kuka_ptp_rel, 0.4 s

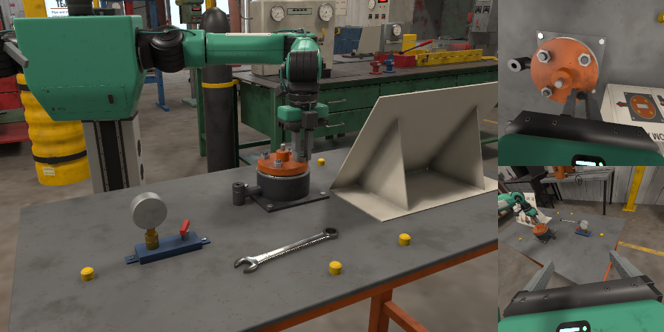R joints 68 48 -39 141 -103 73 34, 445 -81 336, 47 70 -53, 82 -58 -4, 110. L joints 52 88 -53 102 -92 88 -151, 472 582 106, 2 0 -100, -26 97 -1, 18. Torso joints 654. Base. Camera 1394 374 426, -94 8 -35, 9 100 -2

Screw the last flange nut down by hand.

R: PTP_REL {A1 -0.06, A2 -0.07, A3 -0.11, A4 -0.09, A5 -0.12, A6 -0.03, A7 -0.07}
L: PTP_REL {A1 1.57, A2 -0.19, A3 -1.56, A4 -0.11, A5 -0.17, A6 0.17, A7 -8.48}
L: GRIP(33.1)
